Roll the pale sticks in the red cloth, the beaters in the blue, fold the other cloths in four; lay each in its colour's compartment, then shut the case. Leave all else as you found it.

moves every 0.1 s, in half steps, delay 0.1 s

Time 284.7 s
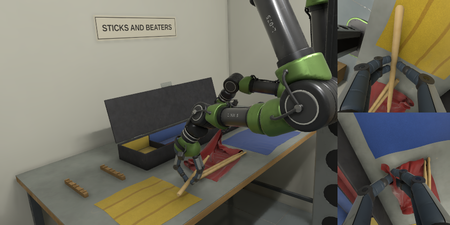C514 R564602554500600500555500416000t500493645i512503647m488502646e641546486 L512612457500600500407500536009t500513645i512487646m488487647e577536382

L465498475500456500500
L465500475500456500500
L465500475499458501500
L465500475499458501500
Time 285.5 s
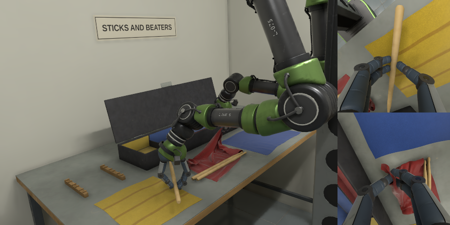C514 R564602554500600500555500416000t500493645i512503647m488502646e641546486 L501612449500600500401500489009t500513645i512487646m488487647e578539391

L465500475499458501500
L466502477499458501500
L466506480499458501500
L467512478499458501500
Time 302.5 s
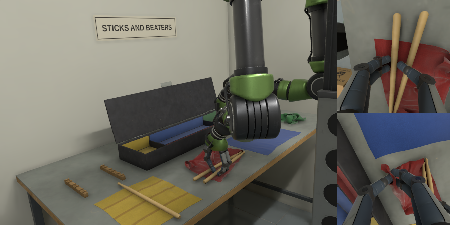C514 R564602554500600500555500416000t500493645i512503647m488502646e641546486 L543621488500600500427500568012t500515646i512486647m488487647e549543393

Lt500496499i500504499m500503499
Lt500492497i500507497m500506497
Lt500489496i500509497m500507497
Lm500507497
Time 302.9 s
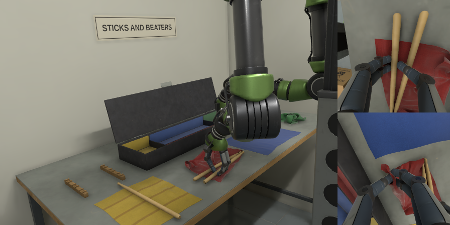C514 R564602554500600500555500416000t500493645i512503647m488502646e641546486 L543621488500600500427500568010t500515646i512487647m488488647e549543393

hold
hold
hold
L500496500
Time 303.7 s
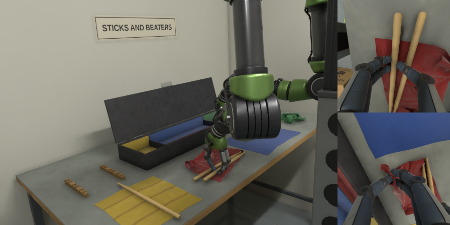C514 R563602554500600500555500416000t500493645i512503647m488502646e641546486 L543620488501600500427500568009t500514645i512487647m488488647e549543393

L470472473500496503500
L453474456501492501500
L442476444500492500500
L434478438500490500500
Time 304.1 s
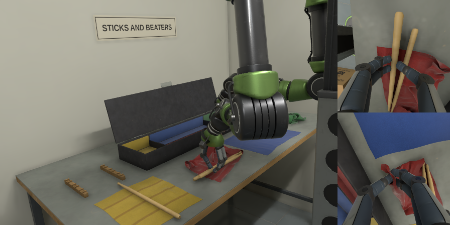C514 R563602554500600500555500416000t500493645i512503647m488502646e641546486 L538615483500600500425500566009t500514645i512488647m488488647e550542389

L432480435500490500500
L432482435501486501500
L433482436501482501500
L440486444500474503500t500497499m500503499
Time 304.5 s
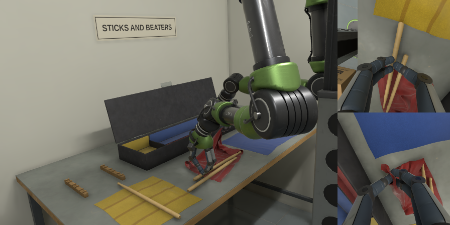C514 R563602554500600500555500416000t500493645i512503647m488502646e641546486 L524612471500600501420500559000t500506642i512494645m488494644e562538380

L448492453499466501500t500504503i500499502m500499502
L454498460499460501500t500502503i500501502m500500502
L460500464499458501500t500501503m500501502
L462500467500458500500t500498501m500502501
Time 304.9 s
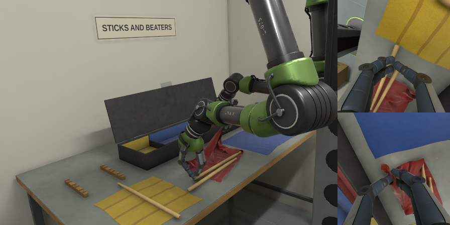C514 R564602554500600500555500416000t500493645i512503647m488502646e641546486 L517611464500600500410500544000t500508645i512494647m488494646e569537380

L472498474500466500500t500499500i500502500m500501500
Lt500495498i500505498m500504498
Lt500492496i500507497m500506497
Li500507497m500506497
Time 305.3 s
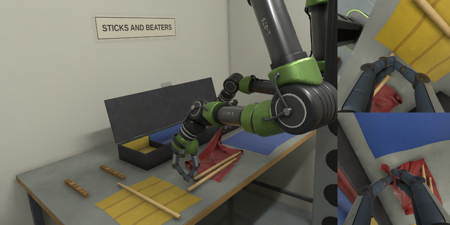C514 R564602554500600500555500416000t500493645i512503647m488502646e641546486 L512611461501600501404500527000t500505645i512497646m488496646e572537383

Lt500496498i500504498m500503499
L508500506500506500500t500500499i500500499m500499499
L519500515500512500500t500508501i500492500m500492501
L534500529500520500500t500513501i500486501m500487501
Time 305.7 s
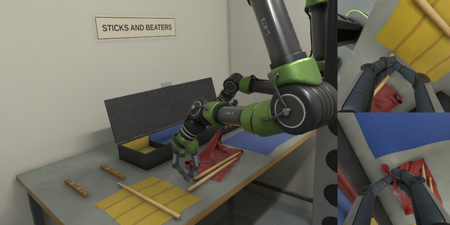C514 R564602554500600500555500416000t500493645i512503647m488502646e641546486 L513611462500600500404500529000t500507644i512496646m488495645e571537382

L543500539500528500500t500513501i500486501m500487501
L550500547500532500500t500508501
L551500548500532500500
L550502544500530500500
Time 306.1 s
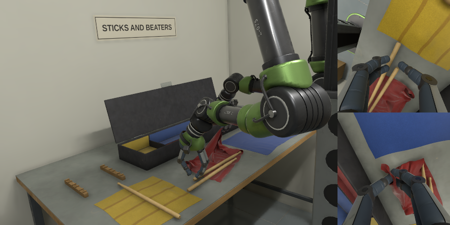C514 R564602554500600500555500416000t500493645i512503647m488502646e641546486 L520611468500600500410500543018t500518645i512483647m488483646e566538381

L546506540500526500500
L540510534501522499500
L536512532501518499500
L534512529501518499500
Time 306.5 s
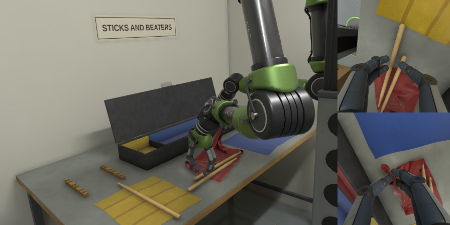C514 R563602554500600500555500416000t500493645i512503647m488502646e641546486 L528612475500600500418500558020t500519646i512482647m488482646e557539382

L532512530500516500500
L532512527500516500500
L532512530500516500500
L530510524501514499500
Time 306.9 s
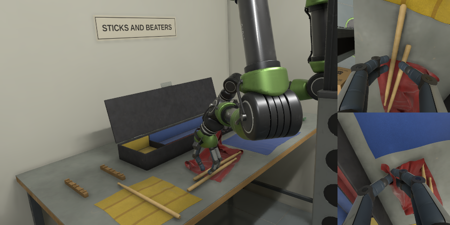C514 R563602554500600500555500416000t500493645i512503647m488502646e641546486 L533614481500600500424500565020t500519646i512482647m488482646e553541385

L523508520500512500500
L515504511
L507502505
hold
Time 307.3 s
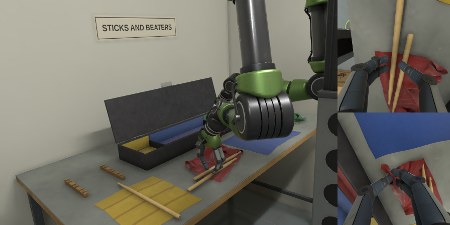C514 R564602554500600500555500416000t500493645i512503647m488502646e641546486 L536616483499600500428500569020t500519646i512482647m488482646e552541387

hold
hold
L501504499
L501508499
L501514499500502500500
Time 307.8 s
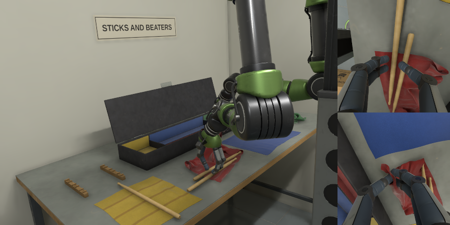C514 R564602554500600500555500416000t500493645i512503647m488502646e641546486 L536616483500600500428500569020t500519646i512482647m488482646e552541387

L503516497
L503516497
L501514499
L501510499
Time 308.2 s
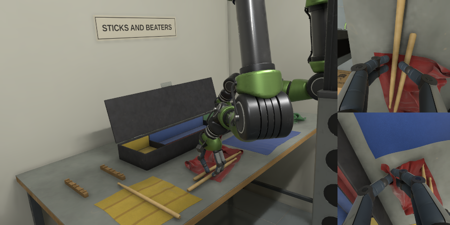C514 R564602554500600500555500416000t500493645i512503647m488502646e641546486 L537619483500600500428500570020t500519646i512482647m488482646e552542387

L500508500
L501508499
L501510499
L501510499
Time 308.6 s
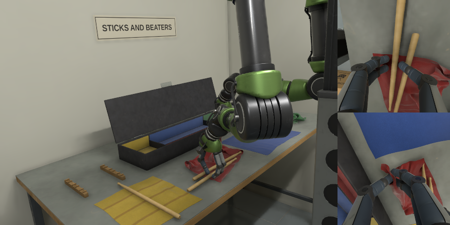C514 R564602554500600500555500416000t500493645i512503647m488502646e641546486 L536621483500600500428500570020t500519646i512482647m488482646e552542388

hold
hold
hold
hold
hold
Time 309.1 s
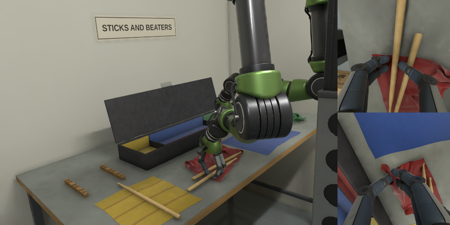C514 R564602554500600500555500416000t500493645i512503647m488502646e641546486 L537622483500600500428500570020t500519646i512482647m488482646e552542388

Lt500495500i500505500m500504500
hold
Lt500495500i500505500m500504500
L500502497t500495500i500505500m500505500
Lt500499500i500501500
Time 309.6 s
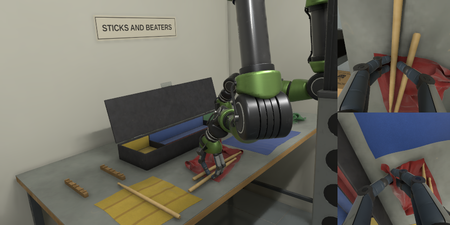C514 R564602554500600500555500416000t500493645i512503647m488502646e641546486 L537621483500600500428500570012t500515646i512486647m488485646e552542388

Lt500498499i500502499m500501500
Lt500492497i500507498m500505498
Lt500486494i500511496m500509496
Lt500483493i500513495m500512495
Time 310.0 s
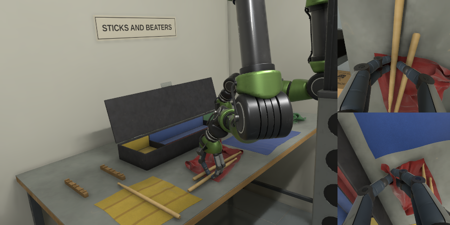C514 R564602554500600500555500416000t500493645i512503647m488502646e641546486 L536622483500600500428500570011t500514646i512486647m488487647e552542388

Li500513495
hold
hold
L501498499
L499494499
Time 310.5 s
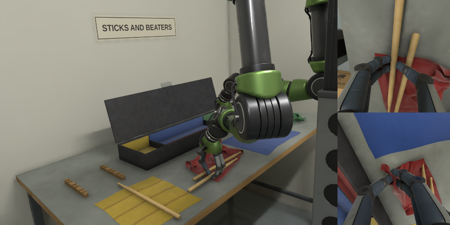C514 R564602554500600500555500416000t500493645i512503647m488502646e641546486 L536622483500600500428500570008t500512645i512487647m488487646e552542388

L499490499
L499486499
L500486497
L500488497
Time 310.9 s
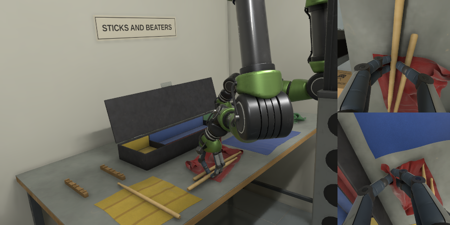C514 R563602554500600500555500416000t500493645i512503647m488502646e641546486 L536620483500600500428500570008t500512645i512487647m488487647e552542388

L500492497
hold
hold
hold
L493494493
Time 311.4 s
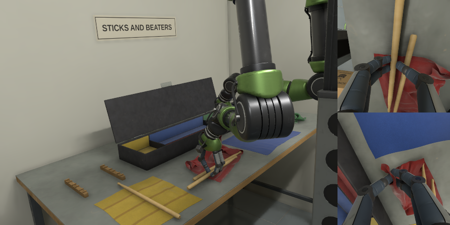C514 R563602554500600500555500416000t500493645i512503647m488502646e641546486 L536619483500600500428500570008t500512645i512487647m488487647e552541387

L484488485
L469482471501498499500
L457478463501494499500
L446482457500482500500
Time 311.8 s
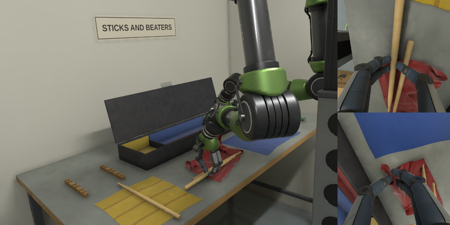C514 R563602554500600500555500416000t500493645i512503647m488502646e641546486 L532616479500600500428500569008t500512645i512487647m488487647e556540384

L439488455500470500500
L435496456499462501500
L435498456499460501500
L434498459500458503500
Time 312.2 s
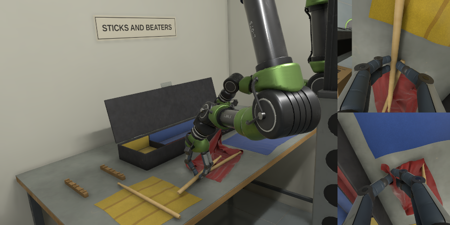C514 R564602554500600500555500416000t500493645i512503647m488502646e641546486 L521615471501600500416501554008t500512645i512487647m488487647e563539383

L436496458501458501500
L440498462501458501500
L447498467499458501500
L455500476499458501500
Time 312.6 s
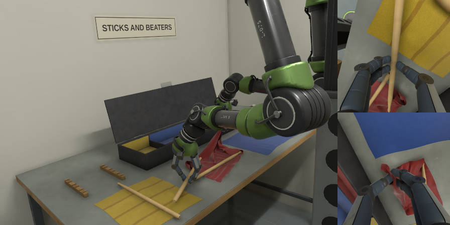C514 R564602554500600500555500416000t500493645i512503647m488502646e641546486 L511615466500600501406500534008t500512645i512487647m488487647e569539386

L461500481499458501500
L465500485499458501500
L468500488499458501500
L471500488500458500500
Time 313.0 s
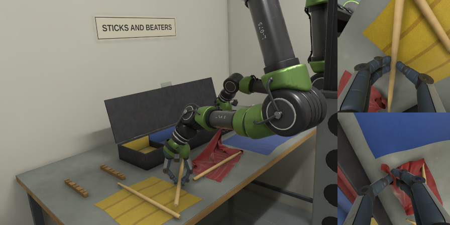C514 R563602554500600500555500416000t500493645i512503647m488502646e641546486 L504615462500600500400500509008t500512645i512487647m488487647e570541390

L472500490500458500500
L472500490500458500500
L472500490499458501500
L471500488499458501500
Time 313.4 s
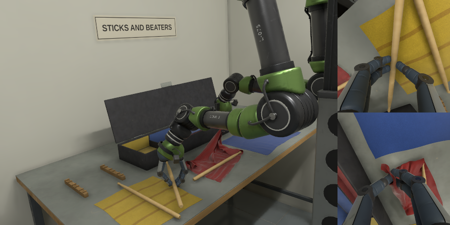C514 R563602554500600500555500416000t500493645i512503647m488502646e641546486 L499615461500600501401500484008t500512645i512487647m488487647e568542395

L471500488500458500500
L471500488500458500500
L471500488500458500500
L472500490499458501500
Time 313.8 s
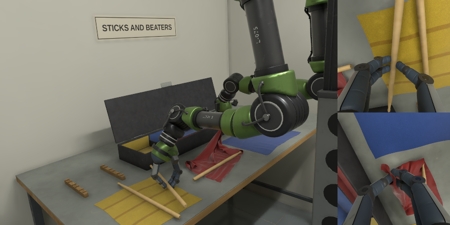C514 R563602554500600500555500416000t500493645i512503647m488502646e641546486 L494615459500600501410500457008t500512645i512487647m488487647e565544402

L474504488499458501500
L475510490500460500500
L479518489500462500500
L486522493500474500500
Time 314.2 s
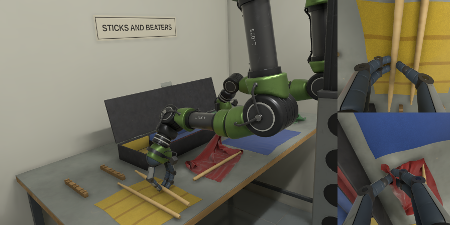C514 R563602554500600500555500416000t500493645i512503647m488502646e641546486 L489617457500600501423500437008t500512645i512487647m488487647e562546407

L493524495500484500500
L499520499
L500514500
hold
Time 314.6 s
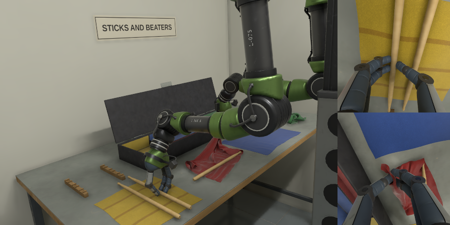C514 R563602554500600500555500416000t500493645i512503647m488502646e641546486 L488621457500600501427500431008t500512645i512487647m488487647e560546409

L501502499
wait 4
Lt500490496i500509497m500508497
Lt500500499i500501499m500501499
Lt500506500i500496500m500496500
Lt500507500i500495499m500495500
